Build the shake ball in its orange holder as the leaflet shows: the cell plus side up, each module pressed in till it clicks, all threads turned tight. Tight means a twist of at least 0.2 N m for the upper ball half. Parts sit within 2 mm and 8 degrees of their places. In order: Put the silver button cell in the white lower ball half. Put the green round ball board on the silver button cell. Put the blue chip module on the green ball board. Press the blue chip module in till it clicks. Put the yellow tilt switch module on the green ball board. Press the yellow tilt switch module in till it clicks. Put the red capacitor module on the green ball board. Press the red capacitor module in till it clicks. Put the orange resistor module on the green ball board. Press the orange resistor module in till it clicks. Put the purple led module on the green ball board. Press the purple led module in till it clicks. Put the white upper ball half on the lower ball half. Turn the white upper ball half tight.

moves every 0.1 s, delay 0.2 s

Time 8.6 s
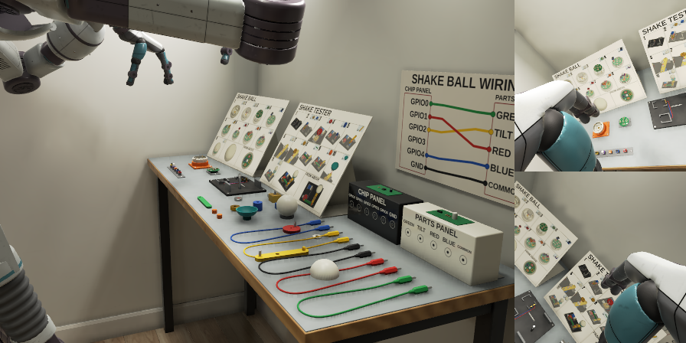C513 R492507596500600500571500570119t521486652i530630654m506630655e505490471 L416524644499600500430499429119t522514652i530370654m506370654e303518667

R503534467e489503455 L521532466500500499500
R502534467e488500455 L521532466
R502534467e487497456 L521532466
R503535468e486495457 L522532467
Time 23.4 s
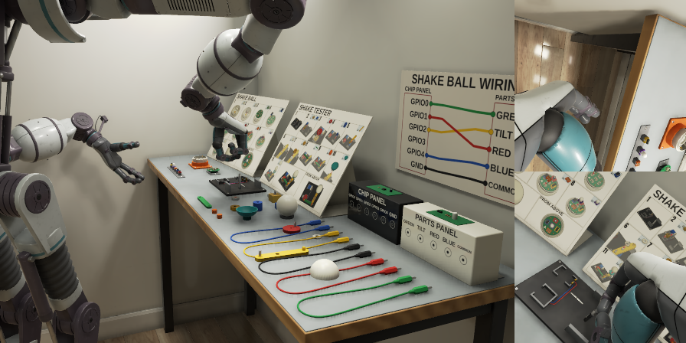C513 R480582620500600500582500557000t524546633i527569635m509554591e512468521 L386599699594511467502403474119t522514652i530370654m506370654e269576615

R506509475500509500500t500490501i499510500
R507515474500509500500t500496500i499505500
R506520477500508500500t500498499
R505524482499506500500
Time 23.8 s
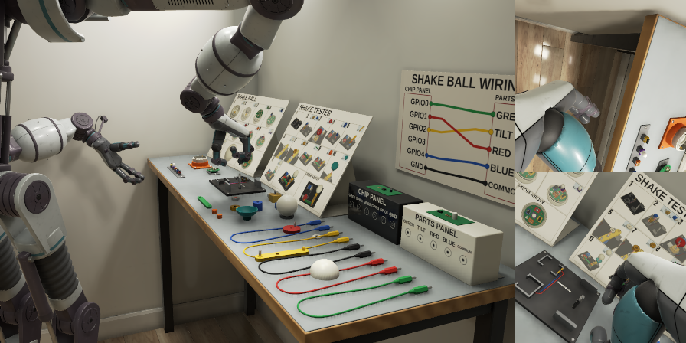C513 R483584610500600500589500546025t524527634i525589635m509554593e512464518 L385599699594511467502403474119t522514652i530370654m506370654e269576615

R503525488499504500500
R502524492500503500500
R501520495
R501517497
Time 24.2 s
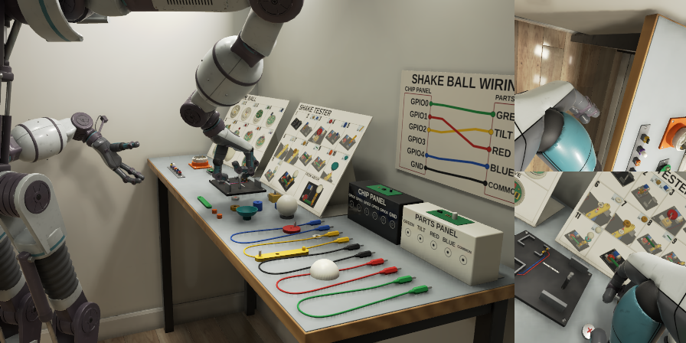C513 R484595603500600500592500539026t524526633i525590635m509554593e512468520 L385599699594511467502403474119t522514652i530370654m506370654e269576615

R500514499
R500510500
R500506501
R500503501
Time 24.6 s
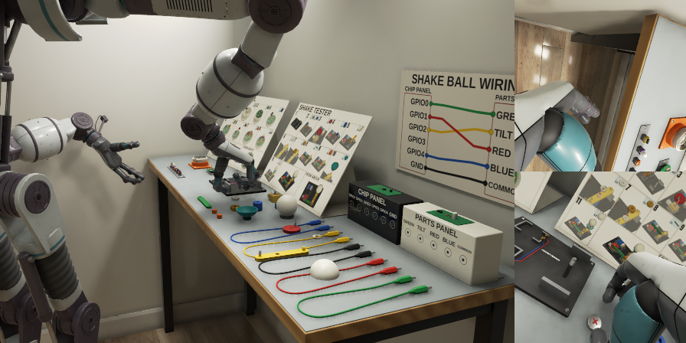C513 R485602601500600500592500538026t524526633i525590635m509554593e512473521 L385598699594511467502403474119t522514652i530370654m506370654e269576615

R500501500
R500501499
hold
hold
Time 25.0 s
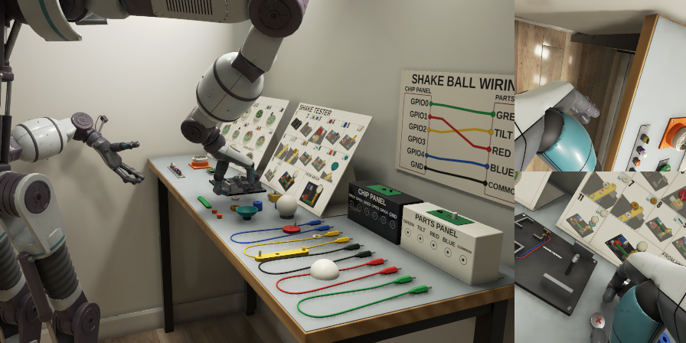C513 R485603602500600500592500538026t524526633i525590635m509554593e512474521 L385598699594511467502403474119t522514652i530370654m506370654e269576615

R500503500500501500500t500501500i500499500
R500505500t500504500i501496500
R500506499t500505500i501495500
R500505499i501495500
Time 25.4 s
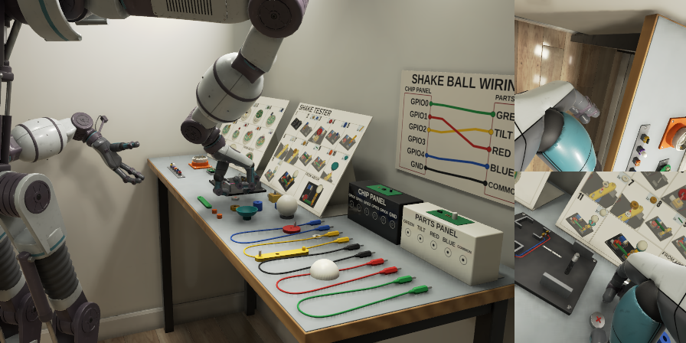C513 R485604601500600500593500538024t524527633i525589635m509554593e512475522 L385599699594511467502403474119t522514652i530370654m506370654e269576615

R500504500t500503500i500495500
R500502500500500499500i500495500
R500501500t500502500i501495500
Rt500503500i501495500
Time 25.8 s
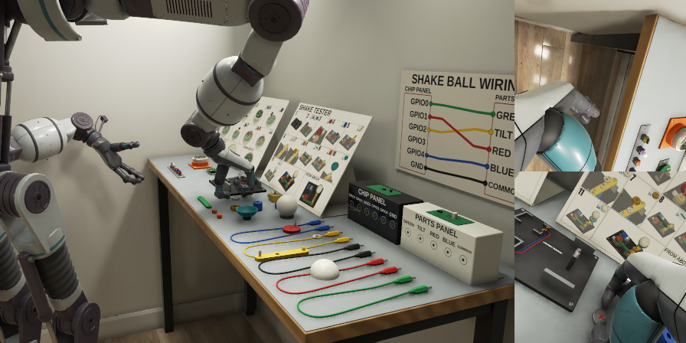C513 R485606601500600500593500538017t524531633i526583635m509554593e512476522 L386599699594511467502403474119t522514652i530370654m506370654e269576615

Rt500503500i501495500
Rt500504500i500495500
Rt500504500i500495500
Rt500504500i501495500
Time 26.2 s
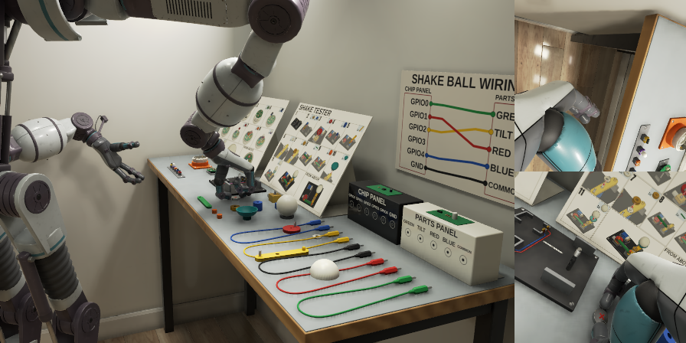C513 R485606601500600500593500538010t524535633i527577635m509554593e512476522 L385599699594511467502403474119t522514652i530370654m506370654e269576615

Rt500500499i500499499
Rt500502498i500497498m500500498
Ri500497498m500500496
R500499500t500505498i501496498
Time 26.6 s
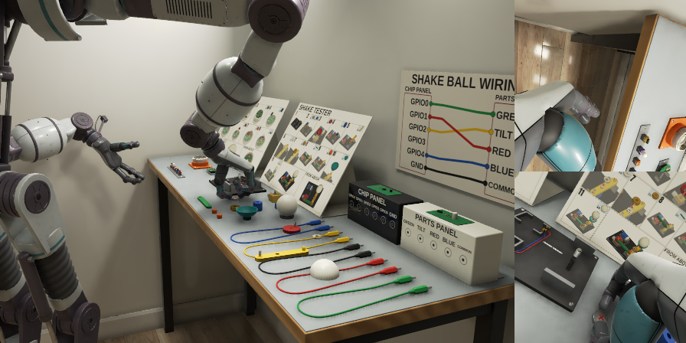C513 R485606601501600500593500538008t524536633i527574636m509554592e512476522 L385599699594511467502403474119t522514652i530370654m506370654e269576615

R500497500i501495498m500500496
R500492500t500506498i501494498m500500496
R500485500m500500496
R498475501500498500500i501493497m500500496
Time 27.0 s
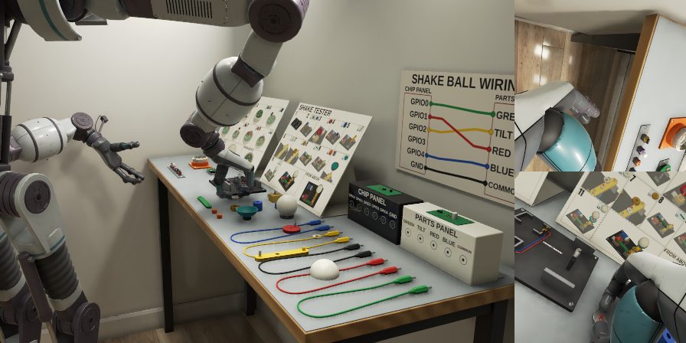C513 R485604601500600500593500538007t524536633i527574636m509554587e512475522 L386599699594511467502403474119t522514652i530370654m506370654e269576615

R496467502500496500500
R491461506500490500500m500500496
R486459512500483501500
R480468521500476501500
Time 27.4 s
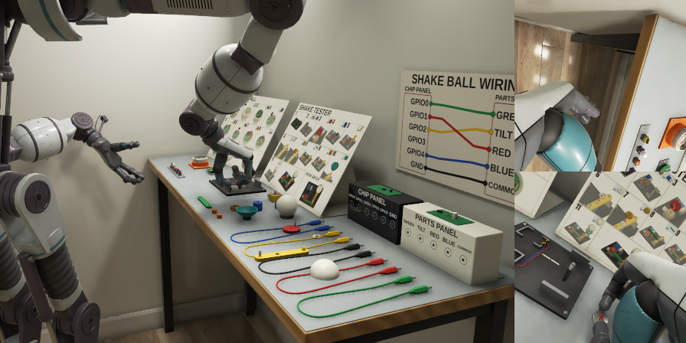C513 R484593602501600500591499542007t524536634i527574636m509554583e512464518 L386598699594511467502403474119t522514652i530370654m506370654e269576615

R476481529500472500500m500501498
R476492536500471500500
R477498542500471501500
R479500546500473501500
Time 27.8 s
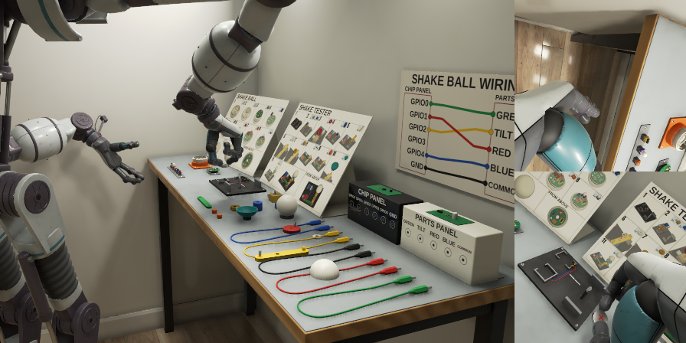C513 R473581614501600500565500576008t524536634i527574636m509555579e511460518 L385599699594511467502403474119t522514652i530370654m506370654e269576614

R480500548501474501500
R481500550501476501500
R482500552501477501500
R484500554501478501500
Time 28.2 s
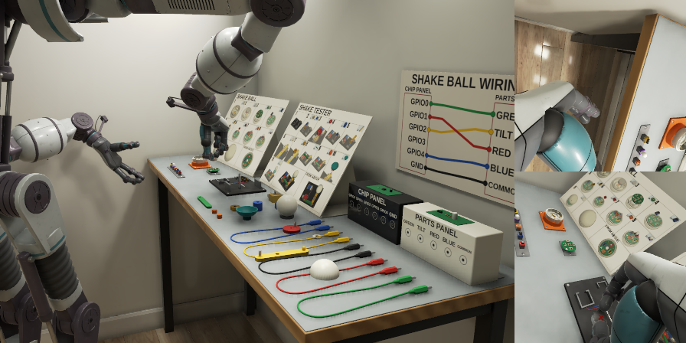C513 R465581632501600499535501594008t524536634i527574636m509555579e513473524 L386599699594511467502403474119t522514652i530370654m506370654e269576615

R485500555501480501500e500535532
R485500555501481501500e499531538
R486499556501481501500e497530540
R487500557501482501500e494530543
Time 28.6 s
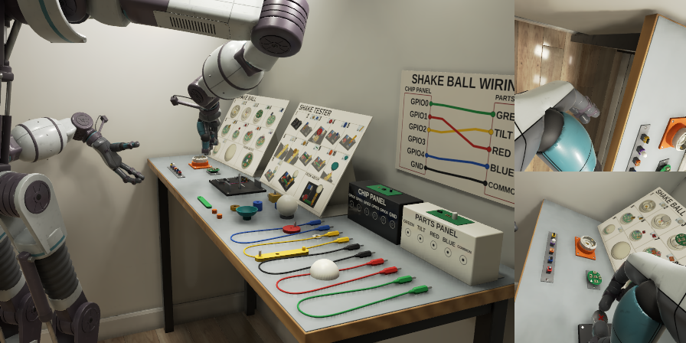C513 R458581655501600499504501600008t524536634i527574636m509555579e513489538 L386599699594511467502403474119t522514652i530370654m506370654e269576615

R488501556501483500500e492527548
R488500557501484500500
R489500557501484500500
R489502555501485500500
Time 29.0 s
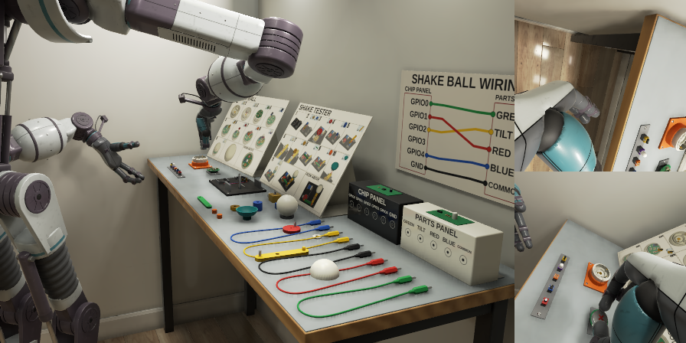C513 R452581683500600499474501596008t524536634i527574636m509555579e509501559 L386599699594511467502403474119t522514652i530370654m506370654e269576614

R490506552501486500500
R492511546500488500500
R494515539500491500500
R495519528501493500500
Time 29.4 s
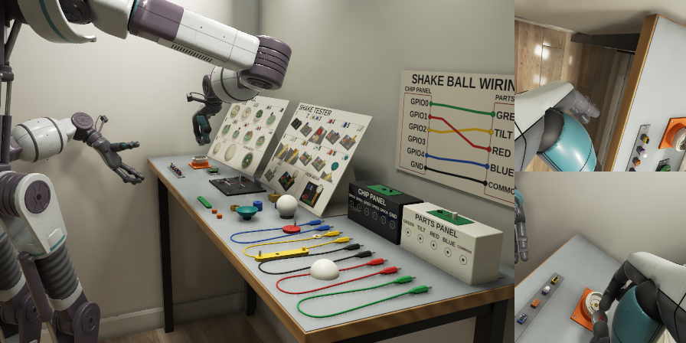C513 R448584706500600499454501589008t524536634i527574636m509555579e502509581 L386599699594511467502403474119t522514652i530370654m506370654e269576615

R497522519501495500500
R499520510e492507511
R500516503
R500509500501500499500
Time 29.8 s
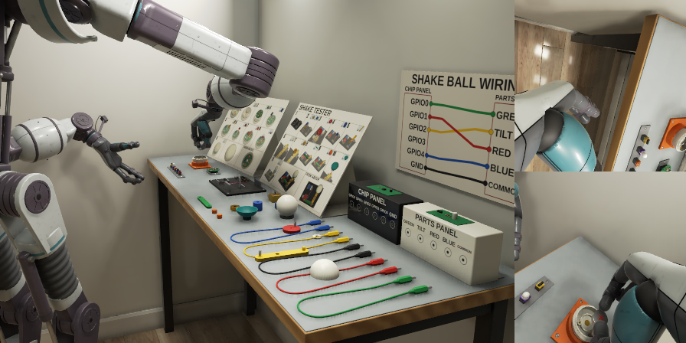C513 R446592715499600499447500585008t524536634i527574636m509555579e497514591 L385599699594511467502403474119t522514652i530370654m506370654e269576615

R500505500
R500502500
hold
hold
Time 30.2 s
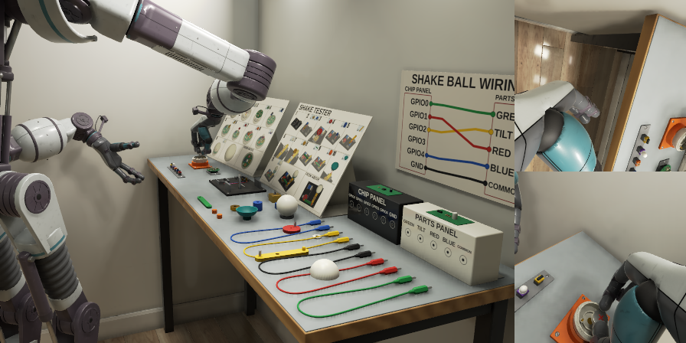C513 R446595716500600500447500585008t524536634i527574636m509555579e496515591 L385598699594511467502403474119t522514652i530370654m506370654e269576615

hold
R499502500t502506497i501494497m500501500
R497504500
R497505499
R498504500500501500500
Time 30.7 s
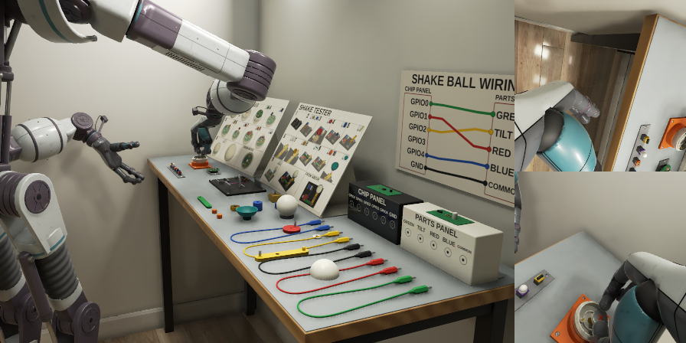C513 R446596716500600500447500585008t525536634i527574636m509556579e496515591 L386598699594511467502403474119t522514652i530370654m506370654e269576615

R498503500
R498502500
R499502500
hold
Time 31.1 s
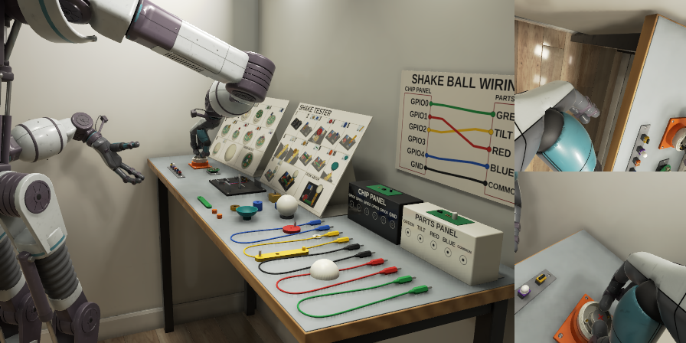C513 R445598716500600500448500585008t525536634i527574636m509556579e495516591 L386599699594511467502403474119t522514652i530370654m506370654e269576615

hold
hold
Rt500503499i501497499
Rt500501500i500499500
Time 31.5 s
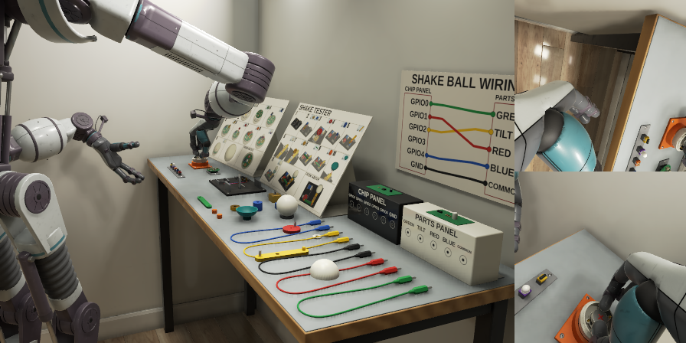C513 R445598716500600500447500585008t525536634i527574636m509556579e495516591 L386599699594511467502403474119t522514652i530370654m506370654e269576615

Rt500499500i500501500
hold
Rt500498500i500502500
Rt500498500
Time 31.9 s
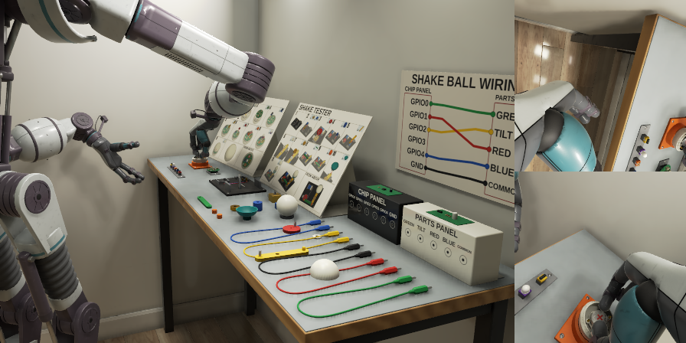C513 R445598716500600500447500585010t525535634i527575636m509556579e495516591 L385599699594511467502403474119t522514652i530370654m506370654e269576615

R500497500t500495500i499506500m500500501
R500494500t499493501i498512500m500499506
R500491500t499491500i498515499m500500507
R501489499499499500500t499491503i499512499m500500507
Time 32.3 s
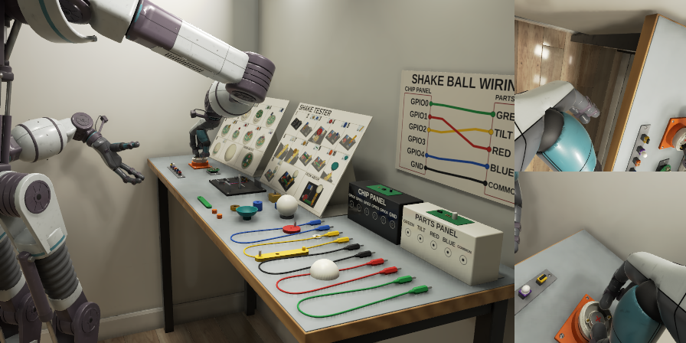C513 R445597716500600500447500585018t525530634i526581636m509556581e495516591 L386599699594511467502403474119t522514652i530370654m506370654e269576615

R503485495500493500500t499495501i499506499m500500507
R505483491500486501500t500499499m500499506
R508489484499478501500t500502497m500499504
R511496479499471500500t500502498
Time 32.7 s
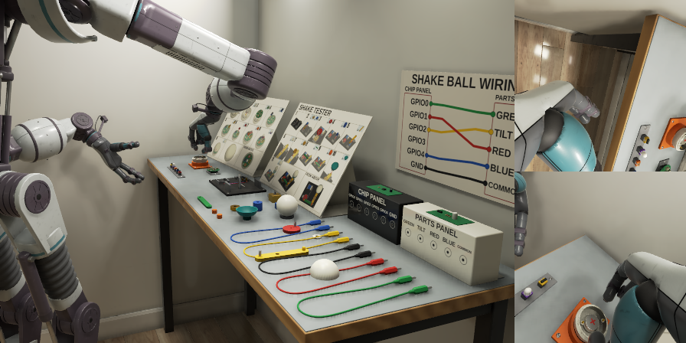C513 R446591714500600500439500579031t524523635i524592635m509555590e497513590 L385598699594511467502403474119t522514652i530370654m506370654e269576615

R513501476500466500500m500500501
R514501475500463501500
R514500473499461500500e497497510
R514500473499461500500e497495513
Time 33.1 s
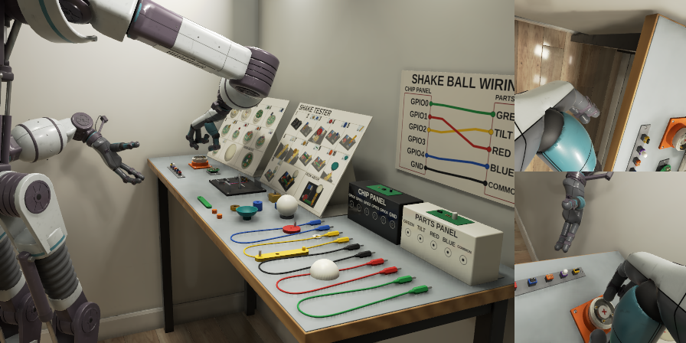C513 R451590703500600501409500541028t524525633i524592635m509555592e498513589 L386599699594511467502403474119t522514652i530370654m506370654e269576615

R513503474498462500500e495497514
R512510475498464500500e494501515
R510515481498471500500
R508520486498480499500
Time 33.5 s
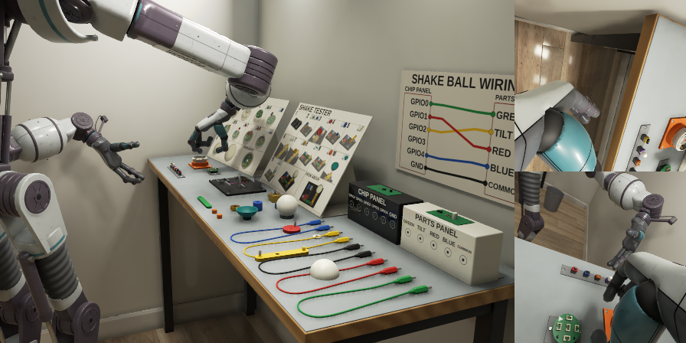C513 R457592692500600501401500485028t524525633i524592635m509555592e496512593 L385599699594511467502403474119t522514652i530370654m506370654e269576615

R504521492499488499500
R501519497
R500513500
R500507500
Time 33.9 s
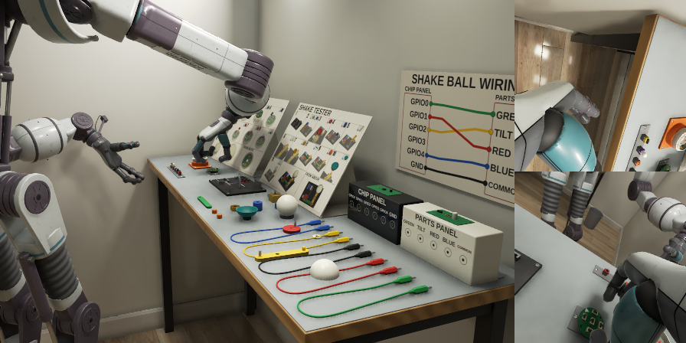C513 R459600688500600500406500466028t524525633i524592635m509555592e494515596 L386599699594511467502403474119t522514652i530370654m506370654e269576615

R500503500
R500502499
hold
hold
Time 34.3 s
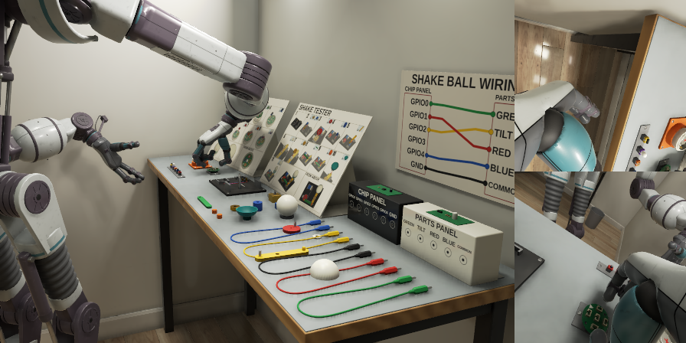C513 R459602688500600500406500466028t524525633i524592635m509555592e493515597 L385598699594511467502403474119t522514652i530370654m506370654e269576615

hold
R499503500t500501500i500498500
R499505500t500504500i500495500
R499505500t500505500
R500503500i500495500
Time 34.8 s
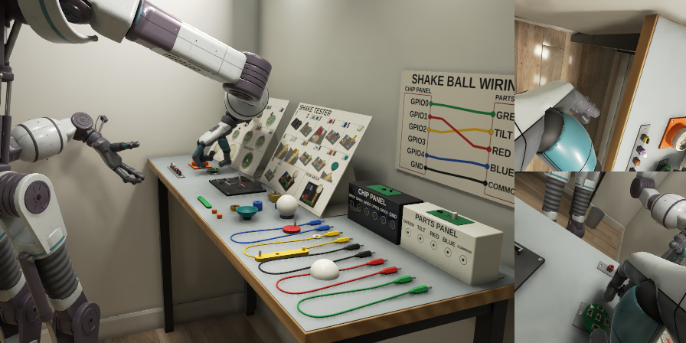C513 R459603688500600500406500466026t524526633i525590635m509555592e493516597 L385599699594511467502403474119t522514652i530370654m506370654e269576615

Rt500503500i500496500
Ri500496500
Rt500502500i500496500
Rt500499500i500499500
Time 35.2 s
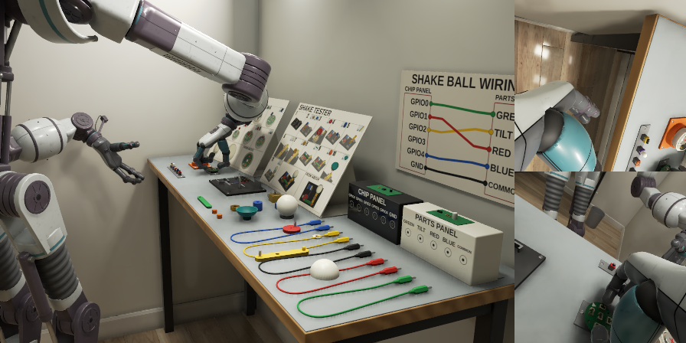C513 R459604688500600500406500466019t524530633i525585635m509555592e492516597 L385598699594511467502403474119t522514652i530370654m506370654e269576615

Rt501502499i501497499m500500497
R500499500t501504499i501496498m500499496
R500492500500501500500m500500496
R499485502500503500500t500505499i501493498m500500496
R497479507500511500500t500504499m500500496e507490495
R493478512499521500500t500503499i500496499m500500496
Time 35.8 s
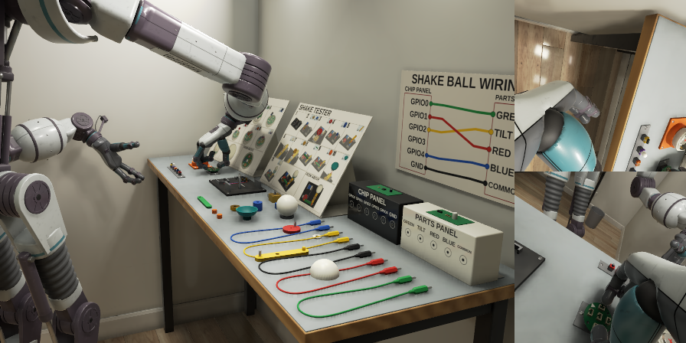C513 R459602688500600500406500467015t525533633i526582634m509554588e494515596 L386599699594511467502403474119t522514652i530370654m506370654e269576615

R491482518500530500500t500500501i500500502m499500507
R489489521500535501500t500502501i500498502
R493495515500525501500t499503501i500497502m500500507
Rt499504500i500496500
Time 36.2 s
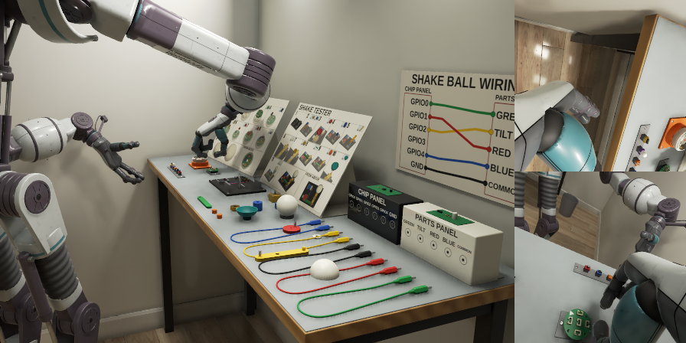C513 R455593695501600499400501508010t525536633i526578635m508554591e496513592 L385599699594511467502403474119t522514652i530370654m506370654e269576615

Rt500504500i501495500
R500500500500500500500t500504500i500495500
Rt501500500i500501500
R501500498500496500500t500495500i499509500
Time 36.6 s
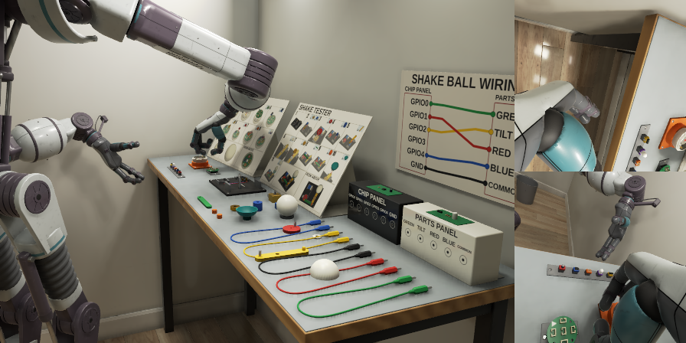C513 R454593697500600499401501517003t524540633i527573635m509554593e497513591 L385599699594511467502403474119t522514652i530370654m506370654e269576615

R502500495500491500500t500491501i499512500
R504500491501486500500t500490501i499512500
R506500488501481500500t500490500i498511500
R507503486500478500500t500491501i499509500
